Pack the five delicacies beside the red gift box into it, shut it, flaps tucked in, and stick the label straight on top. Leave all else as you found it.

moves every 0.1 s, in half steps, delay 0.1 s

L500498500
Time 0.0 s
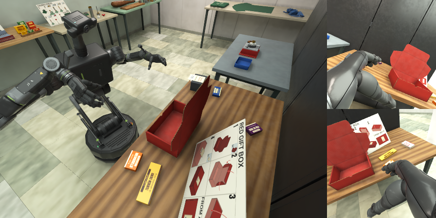C545 R421620392569566529535505406096t515488623i521606624m504606625r487607622l472604602e327616351 L484641495507523403409541503096t515512623i521394624m504394625r487393622l472396602e397671579

R500494500 L500494500
R498484501e507500501 L498484501e503506492
R496468502499500498500e509492505 L498470501499500498500e506504489
R496454502e506482508 L498456501e508494488
R496446502e503472512 L498448501e510476498
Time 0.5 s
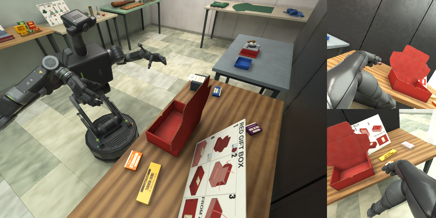C545 R420617392569566529535505406096t515488623i521606624m504606625r487607622l472604602e328616351 L484638496507522403409541503096t515512623i521394624m504394625r487393622l472396602e398672578

R498436501e506464513 L498438501500500500500e515464504
R500440500e503464512 L500440500e516462506
R502446499e501464513 L500444500e513462505
R501452497e497464512 L501450497e508462503
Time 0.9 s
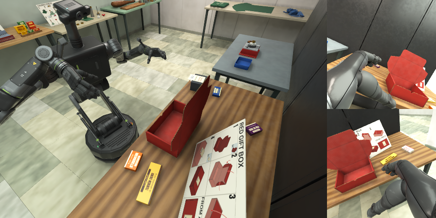C545 R420604393569566529535505406096t515488623i521606624m504606625r487607622l472604602e328608354 L484626496507522403409542503096t515512623i521394624m504394625r487393622l472396602e401664578

R501452497e495464513 L499452498e505460502
R499452498e495462513 L499450498e507460501
R501452497e499462512 L499450498e507460501
R501454497e499464512 L501452497e509462500
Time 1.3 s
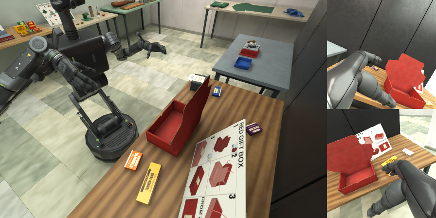C545 R420596393569566529535505406096t515488623i521606624m504606625r487607622l472604602e328603355 L484618496507522403409542503096t515512623i521394624m504394625r487393622l472396602e402659578

R503452497e500464511 L503452497e509462500
R501454497e500464511 L504452498e506460499
R501454497e502464510 L501452497e506460499
R501456497e501466508 L501454497e504462498
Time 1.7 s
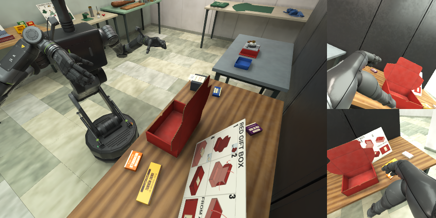C545 R420588392569566529535504406096t515488623i521606624m504606625r487607622l472604602e328596357 L484609496507522403409541503096t515512623i521394624m504394625r487393622l472396602e403652579

R503458497e503468507 L501458497e503464497
R503458497e506470508 L501456497501500502500e505464496
R503458497e508472507 L501456497e504464494
R503464497501500502500e508478507 L501460497e501464493
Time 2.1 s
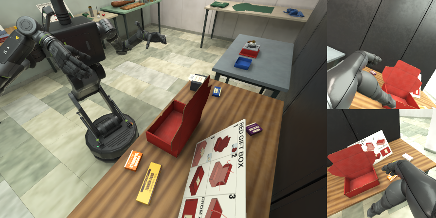C545 R420579392569566529535505406096t515488623i521606624m504606625r487607622l472604602e328590359 L484601496507522403409541503096t515512623i521394624m504394625r487393622l472396602e404645578

R502474495e506486508 L501474497e493470490
Re507500506 L501488497e493484490
Le497496493
L501498497
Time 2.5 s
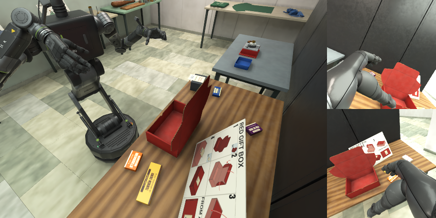C545 R421574392569566529535505406096t515488623i521606624m504606625r487607622l472604602e329587360 L484596496507522403409541503096t515512623i521394624m504394625r487393622l472396602e403639576

hold
hold
hold
B500501499
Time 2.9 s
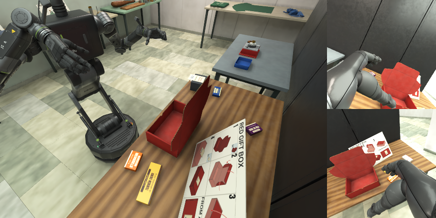C545 R421574392569566529535505406096t515488623i521606624m504606625r487607622l472604602e330588360 L484596496507522403409541503096t515512623i521394624m504394625r487393622l472396602e403640576

B501507495
B504515489
B506524483
L511504504501500502500 B508531477
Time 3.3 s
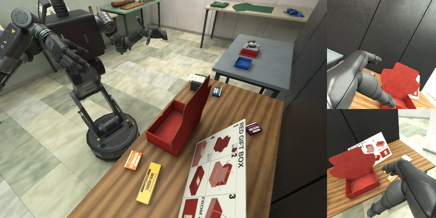C545 R421574392570566528533505406096t515488623i521606624m504606625r487607622l472604602e330587362 L486595495505522403409541505096t515512623i521394624m504394625r487393622l472396602e407640577

B510539471
B512546466
B514552462
B515557459
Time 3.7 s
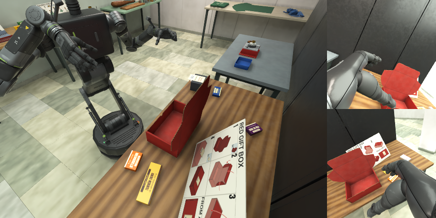C545 R430574397572566521523505403096t515488623i521606624m504606625r487607622l472604602e336587377 L505596492495523403410541514096t515512623i521394624m504394625r487393622l472396602e435639582

B517561455
B517564452
B518566451
B519568450
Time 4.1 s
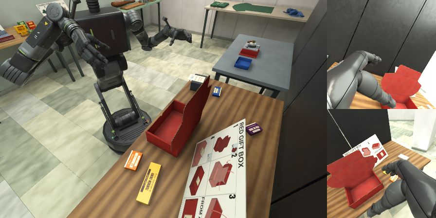C545 R441574401574566511510505401096t515488623i521606624m504606625r487607622l472604602e345588394 L528596486482523404412541526096t515512623i521394624m504394625r487393622l472396602e471639584

B519568450
B518567450
B517563453
B517561455
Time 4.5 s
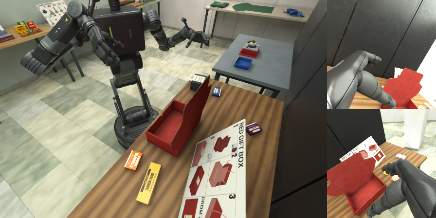C545 R454574405575566500496505400096t515488623i521606624m504606625r487607622l472604602e357588410 L552596476469522408417540538096t515512623i521394624m504394625r487393622l472396602e509639581

B515556459
B513551463
B512545466
B510538472
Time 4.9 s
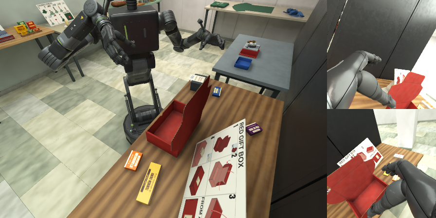C545 R464574406574566492485505401096t515488623i521606624m504606625r487607622l472604602e368588422 L570596466459522412421540547096t515512623i521394624m504394625r487393622l472396602e537639576

B507530478
B505522484
L494496498 B503514489
hold
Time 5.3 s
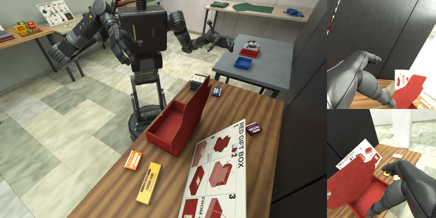C545 R468574406574567489481505402096t515488623i521606624m504606625r487607622l472604602e373588426 L577596461455522414424540550096t515512623i521394624m504394625r487393622l472396602e549639572

hold
hold
hold
hold
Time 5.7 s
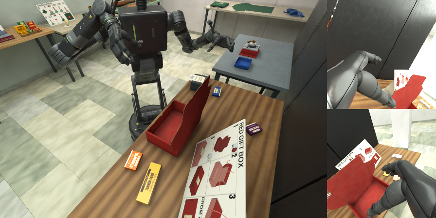C545 R467574406574566488480505402096t515488623i521606624m504606625r487607622l472604602e374588427 L576595460455523414424541551096t515512623i521394624m504394625r487393622l472396602e551639572

hold
hold
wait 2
E496510
E487536
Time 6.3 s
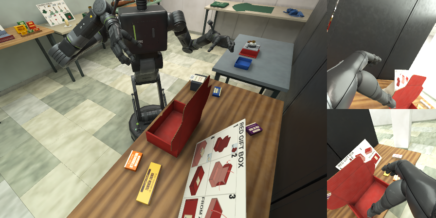C545 R468574406574566488480505402096t515488623i521606624m504606625r487607622l472604602e374587427 L577596460455523414424541551096t515512623i521394624m504394625r487393622l472396602e551639572

E475570
E464599
E460610
E464600
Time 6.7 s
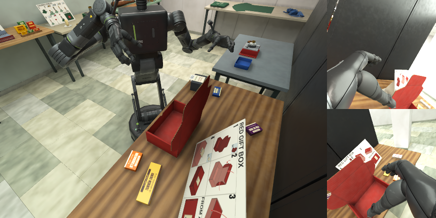C545 R468574406574566488480505402096t515488623i521606624m504606625r487607622l472604602e374587427 L577596460455523414424541551096t515512623i521394624m504394625r487393622l472396602e551639572

E475569
hold
hold
hold
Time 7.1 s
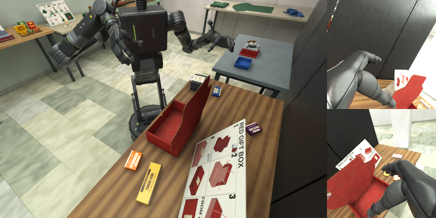C545 R468574406574566488480505402096t515488623i521606624m504606625r487607622l472604602e374587427 L577596460455523414424541551096t515512623i521394624m504394625r487393622l472396602e551639572

hold
hold
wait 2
R499508497e513522494 L499508497e498512495
R500526496e526556489 L499524497e494532489
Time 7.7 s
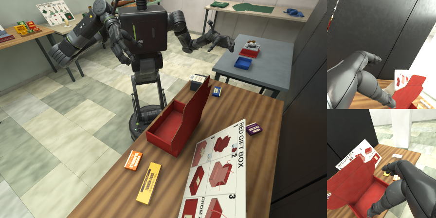C545 R468574406574566488480505402096t515488623i521606624m504606625r487607622l472604602e374587427 L577596460455523414424541551096t515512623i521394624m504394625r487393622l472396602e551639572

R501544496e537584483 L501542496e491552486
R501550496e540590481 L501548496e491560486
R501542498e542582480 L501544498e494556487
R500526500e539562483 L498526499e496540490
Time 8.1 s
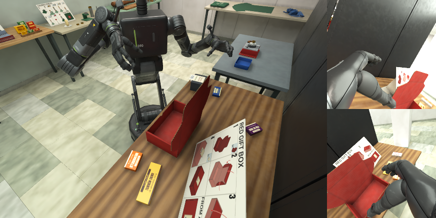C545 R468582406574566489480505402096t515488623i521606624m504606625r487607622l472604602e379600425 L577604460455523414424540551096t515512623i521394624m504394625r487393622l472396602e549647570

Re530536490 Le497520492
hold
R498500499
hold
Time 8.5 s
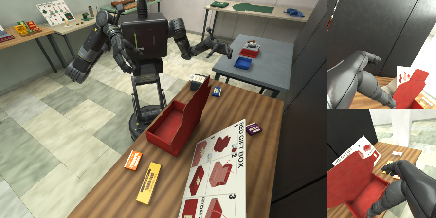C545 R468584406574566488480505402096t515488623i521606624m504606625r487607622l472604602e385608422 L577606460455523414424541551096t515512623i521394624m504394625r487393622l472396602e548652568

hold
R499500497 L506518502512496498500t500498501i500502501m500503500r500503500l500502501
L515542506524490494500t500496501i500505501m500505500r500505500l500503502
L523574512540484492500t500496501m500505500r500505500
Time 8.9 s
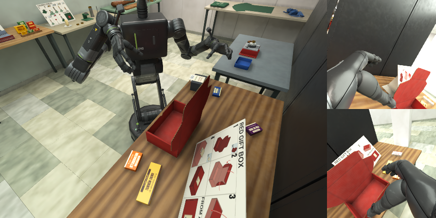C545 R468584406574566488480505402096t515488623i521606624m504606625r487607622l472604602e385609422 L577608461456526414423539551096t515511623i521396625m504395625r487395622l472397603e548652568

L531594514551480490500t500497501m500501500r500504500l500502501
L535610516563476489500t500491502i500504501m500501500l500502501
L538618517566474486500t500498500i500501500m500502500l500501500
L539620516566474486500t500495501i500503501l500501500
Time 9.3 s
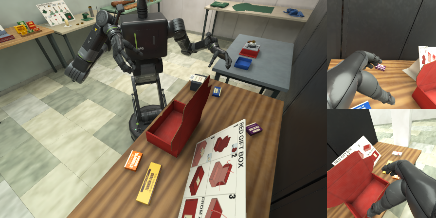C545 R468584406574566488480505402096t515488623i521606624m504606625r487607622l472604602e385608422 L584627464469556423419527552089t515504625i521401626m504399625r488400622l472400604e549646575

L540620514565474487500t500491501i500506501m500504500
L536614512564474487500t500502499i500499499m500501500
L534608512559476487500i500497499
L527582509548480489500m500499500
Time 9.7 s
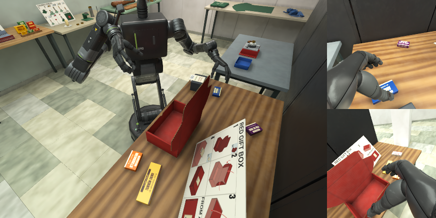C545 R468584406574566488480505402096t515488623i521606624m504606625r487607622l472604602e385608422 L591651468486585449412513546083t515500625i521404626m504402625r488400622l472401604e554644574

L519558506533486494500
L510528502519492497500t500501500
hold
L501500498503500499500
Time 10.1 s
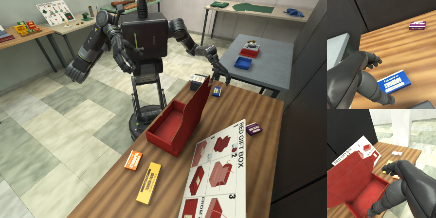C545 R468584406574566488480505402096t515488623i521606624m504606625r487607622l472604602e385608422 L595661470493594466409508540090t515506624i521400625m504401625r488400622l472401604e560645569

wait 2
L498498499
L497500497t500497500i500503500m500503500r500503500l501508504
L495514491t500495500i500509500m500508500r500508500
L491530484500498500500t500495500i500510500m500505500r500510500
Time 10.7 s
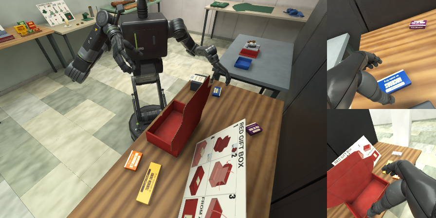C545 R468584406574566488480505402096t515488623i521606624m504606625r487607622l472604602e385608422 L595662469493594466409508541083t515503624i521404625m504404625r488403622l473406607e560645569

L490542481500496500500t500495500i500505500m500505500r500505500l500503501
L491546479500496500500t500495500i500503500m500504500r500503500
L493546480500496500500t500499500i500501500m500501500
L495544481t500491500i500506500m500502500
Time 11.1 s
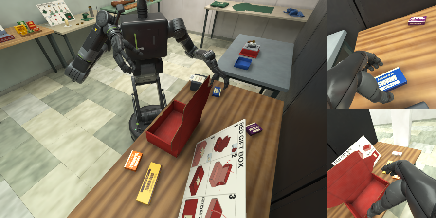C545 R468584406574566488480505402096t515488623i521606624m504606625r487607622l472604602e385608422 L594670466493594466408508538072t515497624i521411625m504410625r488410622l473409608e557649566

L494540483t500498500i500501500r500501500
L496532483t500493500i500503500m500503500e492510493
L497520490t500502500i500498500m500501500e497504497
Li500498500
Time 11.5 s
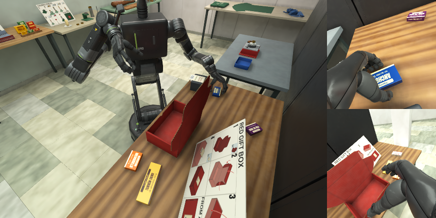C545 R468584406574566488480505402096t515488623i521606624m504606625r487607622l472604602e385608422 L593676463493594465408508538066t515494624i521414625m504412625r488410622l473409608e556651564

hold
Lt500502500
hold
Lt500494500i500505500m500506500r500505500l500508501
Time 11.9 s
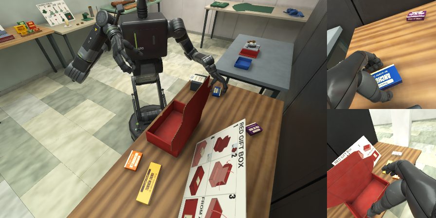C545 R468584406574566488480505402096t515488623i521606624m504606625r487607622l472604602e385609423 L593676463493594466408507538068t515494624i521411625m504411625r488411621l473409608e556651564

Lt500488500i500511500m500511500r500511500l500514501
Lt500487500i500512500m500512500r500512500l500513500
Lt500487500i500511500m500511500r500512500l500504500
Lt499490500i500505500m500505500r500511500l500503500
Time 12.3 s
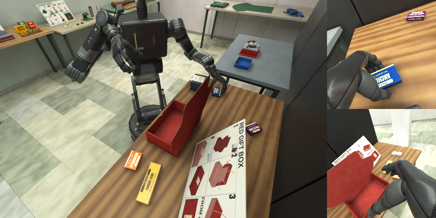C545 R468584406574566488480505402096t515488623i521606624m504606625r487607622l472604602e385609422 L593676463494594466408508538049t516486624i521422626m504422625r488417621l473423609e556651564

L498510499t499494500m500501500r499506500l500503500
Lt501477496i500511498m500505498r499506500l500504500
Lt503461489i499519495m500510497r499504500
L498498499t503457485i499522494m500511496l500502500
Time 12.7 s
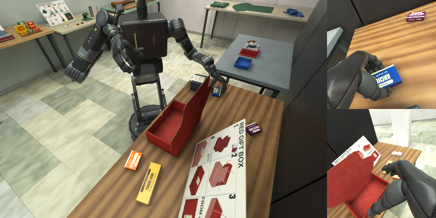C545 R468584406574566488480505402096t515488623i521606624m504606625r487607622l472604602e385608422 L593676463495594465408509538044t516484624i521424626m504425625r488423621l472425609e556651564

L496472499t503457485i499525493m500514496r499505501
L485442490t502461487r499508500
L470414473t501464489i500524495m501513497r500504499l501503500
L445408454500502500500t500468491i501520496m501511497l501502500e555504434
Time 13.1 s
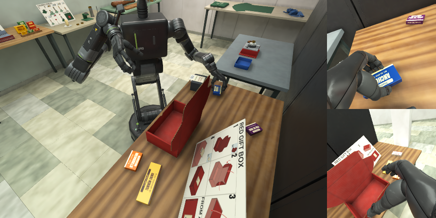C545 R468584406574566488480505402096t515488623i521606624m504606625r487607622l472604602e385608422 L591667461494594466408508538044t517483625i520424625m503425625r487426622l472426609e559651561

L426412436500504500500t499473493i501516497m501509498e562508404
L413420426t498478495i500513497m501507498r501501500
L408422422500504500500t498482497i500511498m500506499r501500500l500501500
L406424422500504500500t498484497i500510498
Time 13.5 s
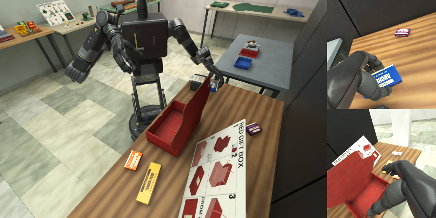C545 R468584406574566488480505402096t515488623i521606624m504606625r487607622l472604602e385608422 L578654450493594465408508539044t517484624i521425625m504425625r488425622l473426609e568653546

L408424422500506500500t498483497i500510498m500506499
L415428427500506500500t499478496i500512498m501507499e551450346
L431442442t500473494i500514497m501508498e594394389
L452456459500502500500t501470493i500515497e611360426
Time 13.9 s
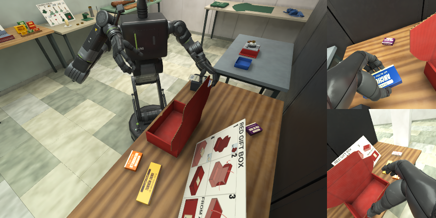C545 R468584405574566488480505402096t515488623i521606624m504606625r487607622l472604602e385608422 L560639435493594465410509542045t516485624i521425625m504426626r488425622l473426609e579645511

L461466469501502503500e587364438
L461466469e556378434
L451462461501504503500t500472494e535384424
L444458452e514388411
